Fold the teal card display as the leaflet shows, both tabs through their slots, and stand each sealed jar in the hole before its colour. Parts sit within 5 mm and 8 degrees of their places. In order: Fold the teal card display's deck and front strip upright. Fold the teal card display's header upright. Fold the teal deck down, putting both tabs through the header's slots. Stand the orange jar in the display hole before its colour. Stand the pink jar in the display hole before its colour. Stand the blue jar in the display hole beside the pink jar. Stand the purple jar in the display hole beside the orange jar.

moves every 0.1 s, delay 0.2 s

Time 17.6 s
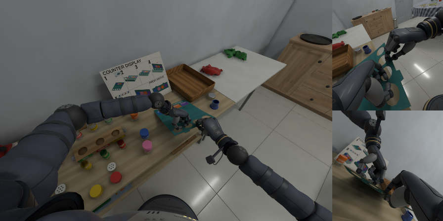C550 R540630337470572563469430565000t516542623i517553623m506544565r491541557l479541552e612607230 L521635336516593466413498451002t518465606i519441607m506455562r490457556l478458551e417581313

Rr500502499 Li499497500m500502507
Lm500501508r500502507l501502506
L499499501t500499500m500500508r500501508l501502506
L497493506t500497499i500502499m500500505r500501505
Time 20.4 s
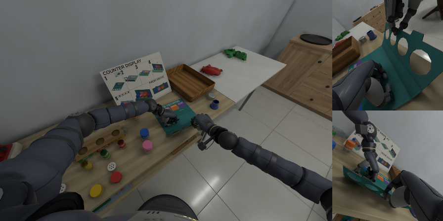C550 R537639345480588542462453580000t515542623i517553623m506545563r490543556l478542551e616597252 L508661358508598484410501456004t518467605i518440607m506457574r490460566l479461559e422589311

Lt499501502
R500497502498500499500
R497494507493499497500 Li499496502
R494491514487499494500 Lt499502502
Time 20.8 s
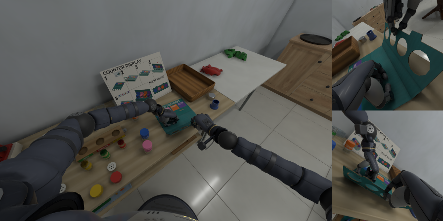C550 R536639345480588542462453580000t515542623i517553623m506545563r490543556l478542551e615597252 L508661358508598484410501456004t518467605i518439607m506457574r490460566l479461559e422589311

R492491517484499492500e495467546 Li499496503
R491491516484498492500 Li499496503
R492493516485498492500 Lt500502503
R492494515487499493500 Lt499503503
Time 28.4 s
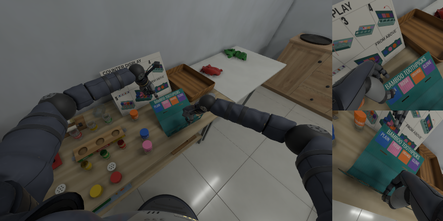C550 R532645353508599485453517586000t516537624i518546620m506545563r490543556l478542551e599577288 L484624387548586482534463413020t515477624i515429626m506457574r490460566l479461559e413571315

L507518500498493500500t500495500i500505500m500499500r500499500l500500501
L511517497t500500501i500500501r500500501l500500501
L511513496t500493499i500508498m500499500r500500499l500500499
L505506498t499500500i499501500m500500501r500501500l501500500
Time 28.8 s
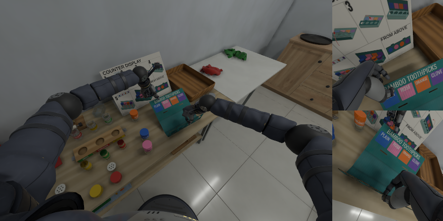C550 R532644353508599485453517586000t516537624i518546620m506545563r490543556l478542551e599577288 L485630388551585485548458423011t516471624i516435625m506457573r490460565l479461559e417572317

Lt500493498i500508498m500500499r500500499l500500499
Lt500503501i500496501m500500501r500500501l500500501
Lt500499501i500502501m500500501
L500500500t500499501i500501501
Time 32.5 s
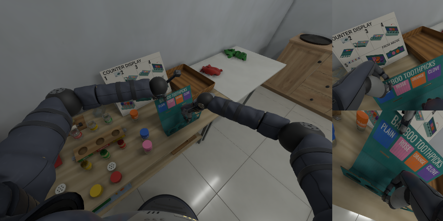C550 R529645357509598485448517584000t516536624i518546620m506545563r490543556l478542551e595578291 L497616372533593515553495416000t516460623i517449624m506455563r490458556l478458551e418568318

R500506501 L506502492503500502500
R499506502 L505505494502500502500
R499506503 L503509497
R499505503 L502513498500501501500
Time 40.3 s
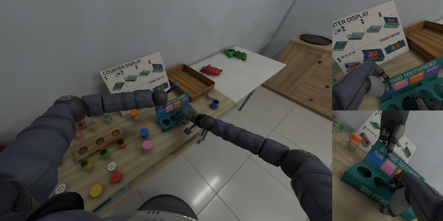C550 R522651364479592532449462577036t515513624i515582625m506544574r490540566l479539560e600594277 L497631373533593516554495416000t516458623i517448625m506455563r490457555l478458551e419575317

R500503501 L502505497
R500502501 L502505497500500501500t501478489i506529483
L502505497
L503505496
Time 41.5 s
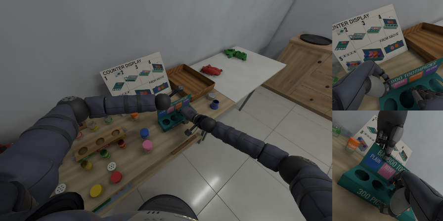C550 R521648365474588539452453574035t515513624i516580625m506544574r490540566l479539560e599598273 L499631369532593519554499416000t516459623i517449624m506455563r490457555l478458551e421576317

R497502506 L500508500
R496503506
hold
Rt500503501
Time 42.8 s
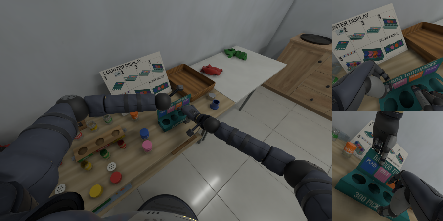C550 R522641362473587542453451573046t515505625i515589625m506544574r490540566l479539560e603598269 L499630369531593518554498416000t516462623i517447625m506455563r490457555l478458551e421575317

R504473507497498484500 L499481501t500517501i499481501m500502504r500502504l500502503
R505475508497497482500e500457527 L497469499t500509501i499490500m500501504r500501503l500501503
R504474507497497481500 L489467494t499512501i499488501m500501507r500501506l501501503
R504474508496497481500 L478474487t499515500i499486500r500501505l501502504
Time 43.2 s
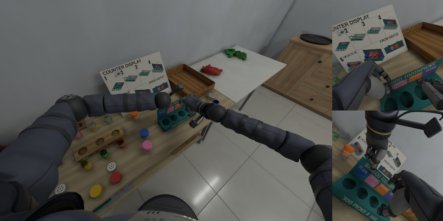C550 R526626363487591539444461573047t515504625i515589625m506544574r490540566l479539560e608583277 L499627369531593518554498416006t516468623i516439625m506455564r490458557l478459552e421574317

R503475509496497482500 L465486481t500522500i500479500m500499504r500501503e465490488
R503475509497497482500 L456497476t500516500m500500504r500500502l501501503e456492481
R504475509497497481500 L453501474r500500502l500500502e455494476
R504478507497498484500 L460500477
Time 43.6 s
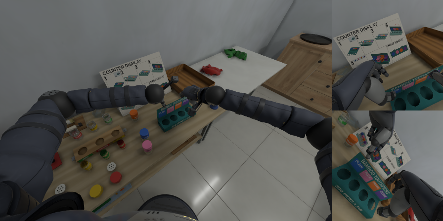C550 R528615366511593534432482571047t515504625i515589625m506544574r490540566l479539560e605566287 L490616364531593518554498416034t515487624i515419625m506456571r490460563l479461557e410568315

R502488504498499491500 L478500487r500500502l500500501
R501497501 L494500496l500500501
hold
hold
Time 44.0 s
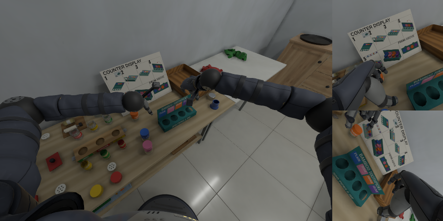C550 R531606369531590531428501569047t515504625i515589625m506544574r490540566l479539560e601555294 L474616355531593518554498416047t515496624i515411625m506457574r490460565l478461559e395566306

hold
hold
R499500500
R499500500 L500500500
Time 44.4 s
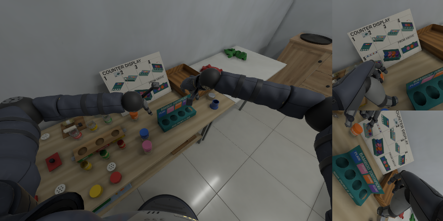C550 R531606369531590531428501569047t515504625i515589625m506544574r490540566l479539560e600555293 L474616355531593518554498416047t515496624i515411625m506457574r490460566l478461559e394566306

hold
hold
hold
B500500502
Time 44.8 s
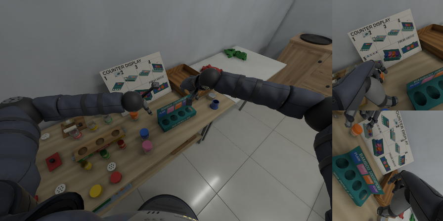C550 R530606369531590531428501569047t515504625i515589625m506544574r490540566l479539560e600555293 L474616355531593518554498416047t515496624i515411625m506457574r490460566l478461559e394566306

B500500510
B500500524
R499500500 L498500499 B500500539
R497500500 B500500551
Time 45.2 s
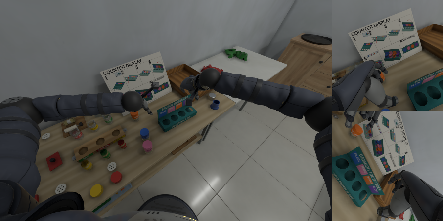C550 R530606369530590531428500569047t515504625i515589625m506544574r490540566l479539560e600555293 L474616355531593518554498416047t515496624i515411625m506457574r490460566l478461559e394566306

B500500561
R498500500 L499500500500500500500 B500500569
B500500573
B500500573
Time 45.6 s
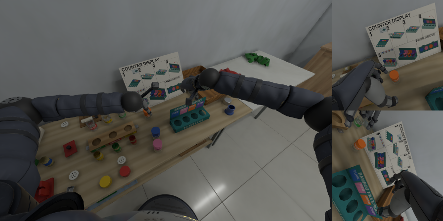C550 R530606369530590531428500569047t515504625i515589625m506544574r490540566l479539560e600555293 L474616355531593518554498416047t515496624i515411625m506457574r490460566l478461559e394566306

B500500570
B500500565
B500500557
B500500546
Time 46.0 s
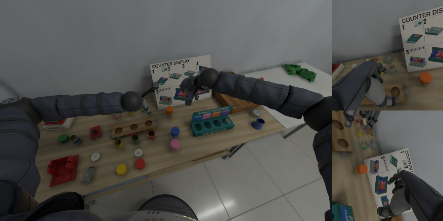C550 R530606369531590531428501569047t515504625i515589625m506544574r490540566l479539560e599555294 L474616355531593518554498416047t515496624i515411625m506457574r490460566l478461559e394566306

B500500533
B500500518
R502500500 L502500500
R503500500 L503500500
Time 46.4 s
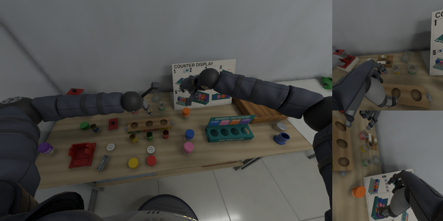C550 R530606369531590531428501569047t515504625i515589625m506544574r490540566l479539560e600555294 L474616355531593518554498416047t515496624i515411625m506457574r490460566l478461559e394566306

hold
hold
hold
R501516501500494500500
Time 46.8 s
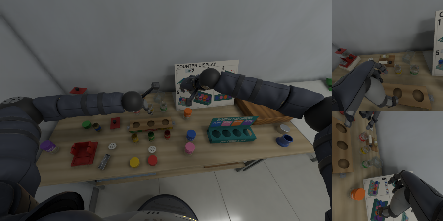C550 R530606369531590531428501569047t515504625i515589625m506544574r490540566l479539560e599555293 L474616355531593518554498416047t515496624i515411625m506457574r490460566l478461559e394566306

R504533502500488500500
R506539503500486500500
R506537503501487501500
R504539503501492501500
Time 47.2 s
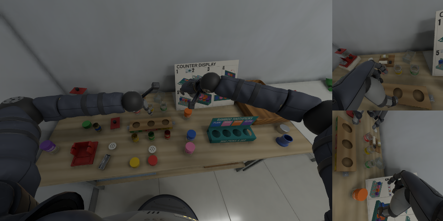C550 R531613370528590533422501563047t515504625i515589625m506544574r490540566l479539560e601559292 L474616355531593518554498416047t515496624i515411625m506457574r490460566l478461559e395566306

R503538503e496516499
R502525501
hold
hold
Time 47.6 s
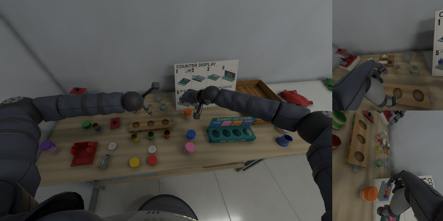C550 R533630372523590537415500553047t515504625i515589625m506544574r490540566l479539560e601566291 L474616355531593518554498416047t515496624i515411625m506457574r490460566l478461559e394566306

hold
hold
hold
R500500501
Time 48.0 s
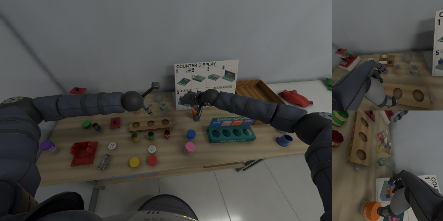C550 R533632372523590537415500553047t515504625i515589625m506544574r490540566l479539560e600567291 L474616355531593518554498416047t515496624i515411625m506457574r490460566l478461559e394566306

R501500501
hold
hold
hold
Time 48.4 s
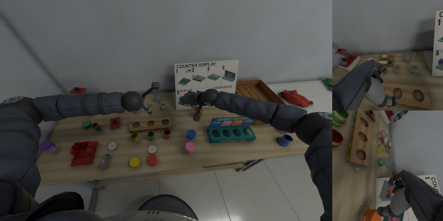C550 R533632372523590537415500553047t515504625i515589625m506544574r490540566l479539560e600567291 L474616355531593518554498416047t515496624i515411625m506457574r490460566l478461559e394566306

R519503502
R538507505t500503500i500497500
R544512506t500504500i500495500
R536516504t500502500i500497500
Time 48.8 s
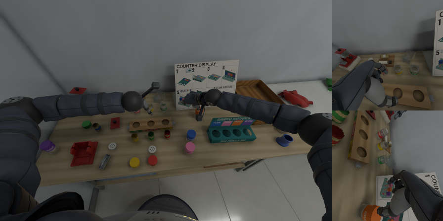C550 R539633372523590537415500553047t515504625i515589625m506544574r490540566l479539560e602567290 L474616355531593518554498416047t515496624i515411625m506457574r490460566l478461559e395566306

R520521502t500503500i500497500
R506522501t500503500i500496500
R499515500t501511500i501488500m500500497r500500498l500500498
R500505500t500501500i500498500m500499500r499500500l501500500
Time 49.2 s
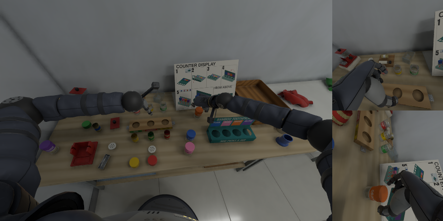C550 R551640374523590537415500553041t515508625i515584625m506544574r490540566l479539560e606568286 L474616355531593518554498416047t515496624i515411625m506457574r490460566l478461559e394566306

Rt500499500i500504500m500500501r500500501l500500501
Rt500501500i500496500
Rt500505500i500495500
Rt500504500
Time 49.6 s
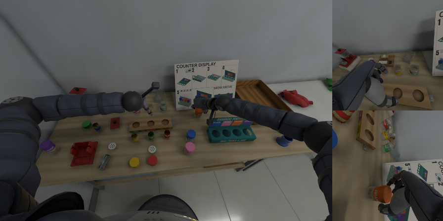C550 R551643374523590537415500553036t515511625i515581626m506543574r490540566l479539560e606570286 L474616355531593518554498416047t515496624i515411625m506457574r490460566l478461559e394566306

Rt500505500i500497500
hold
Ri500495499
Rt500511498i501487497m500500497r500500497l501500498
Rt501519496i502480495
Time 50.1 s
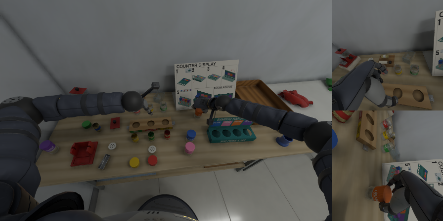C550 R551643374523590537415500553028t515516625i515575626m506544575r490540566l478539560e606570286 L474616355531593518554498416047t515496624i515411625m506457574r490460566l478461559e394566306

Rt501521495i502480495m500500497r500500497l501500497
Rt501522495i502480495m500500497r500500497l501500497
Rt501520496i502481496m500500497r500500497
Rt501518496i503482496m500500497r500500497l500500498
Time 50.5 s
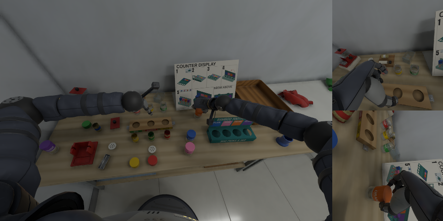C550 R551643374523590537415500553026t515517624i515573625m506544571r490540563l479539557e606570286 L474616355531593518554498416047t515496624i515411625m506457574r490460566l478461559e394566306

Rt501517497i503483497m500500497r500500497l500500498
R500496500t501515497i502484497m500500497l500500498
R500478500t501515498i502485497m500500497r500501497l500501498
R500459500t501514498m500500497l500501498e508475501
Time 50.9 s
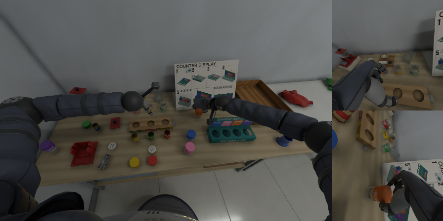C550 R551643374523590537415500553026t515518624i515573625m506544567r490540560l479539554e606570286 L474616355531593518554498416047t515496624i515411625m506457574r490460566l478461559e394566306

R501449498t501513498i502486497e510472499
R503449496m500501498r499501499l500501499e511474496
R508451492499501500500l500501499
R515454487t501514498r499501499
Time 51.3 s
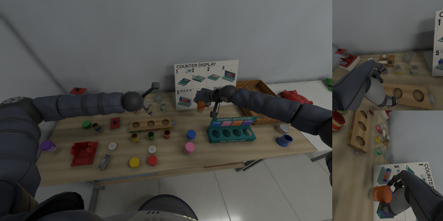C550 R552626374523590537415500553027t515517624i516573625m506544564r491541557l479540552e609562285 L474617355531593518554498416047t515496624i515411625m506457574r490460566l478461559e395566306

R522459481500501500500
R527465477500502500500
R531474473i501486497r500502499
R535482470499502500500
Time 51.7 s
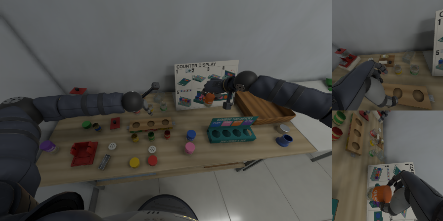C550 R559607367524590537416500554027t515517624i516573625m506545563r490542556l478541551e617553278 L474617355531593518554498416047t515496624i515411625m506457574r490460566l478461559e395566306

R537491468499503499500e525492461
R537497467
R538501467500502500500
R538506467500503500500
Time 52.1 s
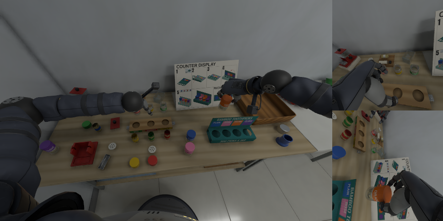C550 R574600354526590536418501557027t515517624i515573625m506545563r490543556l478541551e628549263 L474617355531593518554498416047t515496624i515411625m506457574r490460566l478461559e394566306

R536514468
R533521471499502500500
R529530476499502500500
R525536482500502500500
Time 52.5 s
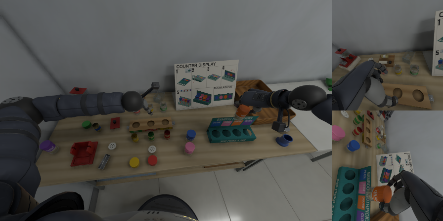C550 R590604340527590535420500560027t515517624i515573625m506545563r490543556l478541551e635550243 L474616355531593518554498416047t515496624i515411625m506457574r490460566l478461559e394566306

R517538492
R509536503
R503534511e497506518
R500531514
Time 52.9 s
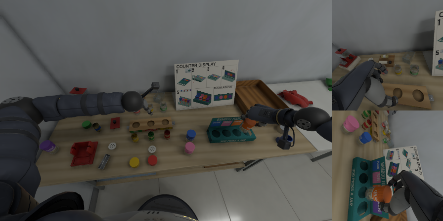C550 R599619334527590535421500562027t515517624i515573625m506545563r490543556l478541551e636552234 L474616355531593518554498416047t515496624i515411625m506457574r490460566l478461559e394566306

R499518510
hold
hold
hold
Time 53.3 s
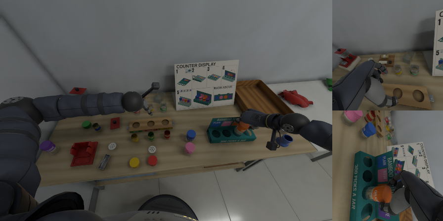C550 R599630338527590534421501561027t515517624i515573625m506545563r490543556l478541551e635555240 L474617355531593518554498416047t515496624i515411625m506457574r490460566l478461559e394566306

hold
R500500500
R500502500
R498505500
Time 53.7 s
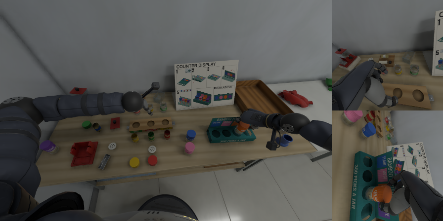C550 R599630338527590534421500562027t515517624i515573625m506545563r490543556l478541551e635555241 L474617355531593518554498416047t515496624i515411625m506457574r490460566l478461559e394566306

R498509500
R499511500
R500514501
R500518500
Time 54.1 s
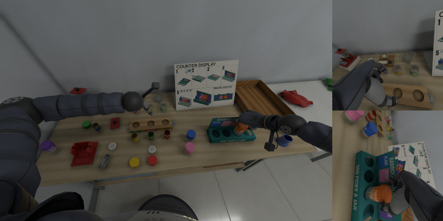C550 R599633338527590534421501562027t515517624i515573625m506545563r490543556l478541551e635556242 L474617355531593518554498416047t515496624i515411625m506457574r490460566l478461559e394566306

R500520499
R500517500
R500512500
hold
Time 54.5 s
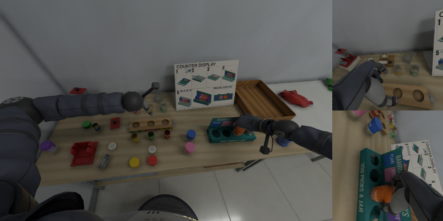C550 R599641338527590534421501562027t515517624i515573625m506545563r490543556l478541551e634559244 L474617355531593518554498416047t515496624i515411625m506457574r490460566l478461559e394566306

R500501500
hold
hold
Rt501507499i500493499
Rt500501500i500499500
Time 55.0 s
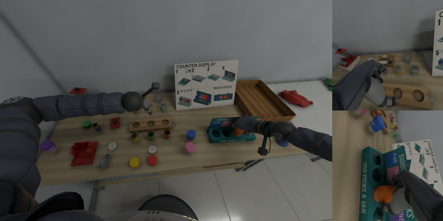C550 R599643338527590534421500562027t515517624i515573625m506545563r490543556l478541551e634560245 L474617355531593518554498416047t515496624i515411625m506457574r490460566l478461559e394566306

Rt500499500i500502500
Rt500498500i501503500
Rt500498500
Ri500501500
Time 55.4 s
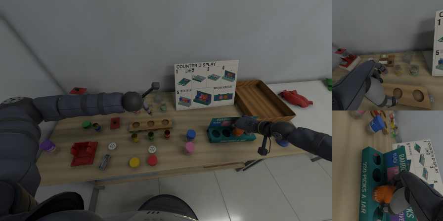C550 R599643338527590534421500562030t515515624i515575625m506545563r490543556l478541551e634560245 L474617355531593518554498416047t515496624i515411625m506457574r490460566l478461559e394566306

R500500499t500497500i500504500m500499503r500498502l500499502
R501500499t500498500m500499506r500499504l500499503
R502491497t500495500i500508500m500500506r500498507l501497504
R502476496m500500506l501499505
R500465489m500500505r500500504
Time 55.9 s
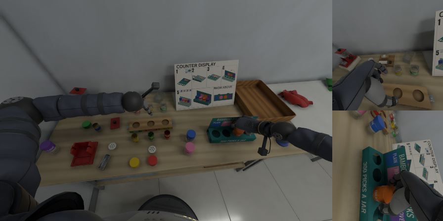C550 R599643338527590534421500562034t515512624i515579625m506544566r490542558l478541553e634560245 L474617355531593518554498416047t515496624i515411625m506457574r490460566l478461559e394566306

R499460478m500499504r500500502l500501503
R491464472499498500500t500495500i500504500r500500502l500500502
R478473474499493500500t500496500
R465484481499489500500m500500501
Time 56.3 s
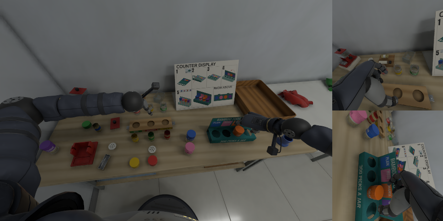C550 R599630333527590535421500562041t515508625i515585625m506544573r490541564l479539558e636555236 L474617355531593518554498416047t515496624i515411625m506457574r490460566l478461559e394566306

R456494487498486501500r500499501
R451499490498484501500e498500519
R450501490498484501500
R450500490499484501500
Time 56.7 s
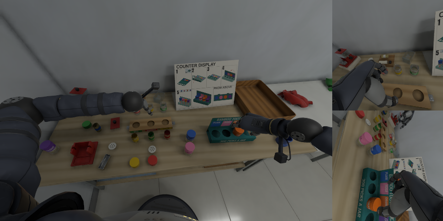C550 R586622324522590537413501549046t515505625i515589625m506543574r490541565l478539559e637553232 L474617355531593518554498416047t515496624i515411625m506457574r490460566l478461559e394566306

R449501490499484501500
R450501491499484501500
R450502491498484501500
R451504491498485501500
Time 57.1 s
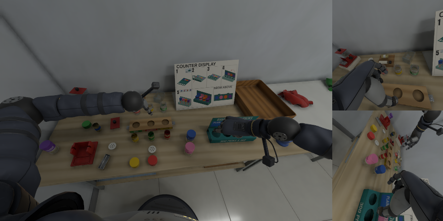C550 R563622320512591539404501527047t515505625i515589625m506543574r490540566l478539559e635554243 L474616355531593518554498416047t515496624i515411625m506457574r490460566l478461559e394566306

R453507491499487501500e485508535
R457515491500491500500e483513533
R460525492500496500500e480521531
R470524494
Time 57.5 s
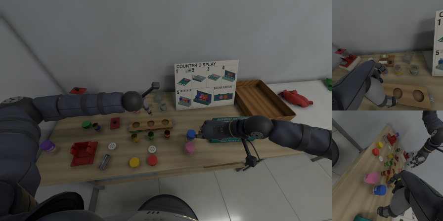C550 R542624316502592539400500505047t515505625i515589625m506543574r490540566l478539559e630558258 L474616355531593518554498416047t515496624i515411625m506457574r490460566l478461559e394566306

R485512497
hold
R501499500
hold
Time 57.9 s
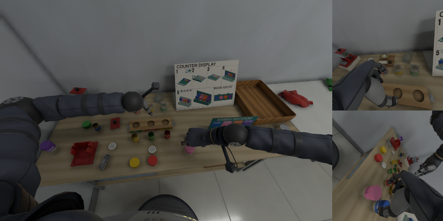C550 R529632314501592539400501501047t515505625i515589625m506543574r490540566l478539559e623565267 L474617355531593518554498416047t515496624i515411625m506457574r490460566l478461559e395566306

hold
R499512500t500503500i500498500
R498524500t500504500i500495500m500500499
R498527499t500502500i500496500m500501500
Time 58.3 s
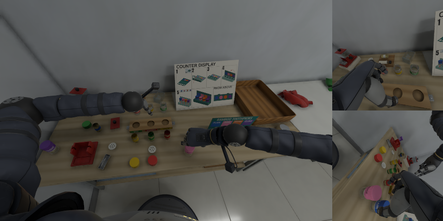C550 R529632314501592539400500501047t515505625i515589625m506543574r490540566l478539559e623565267 L474617355531593518554498416047t515496624i515411625m506457574r490460566l478461559e394566306

R498522499i500499500
R499513499t500508500i500491500m500500499r500500499
Rt500502500i500499500m500499500r500500501
Rt500505500i500494500r500501500
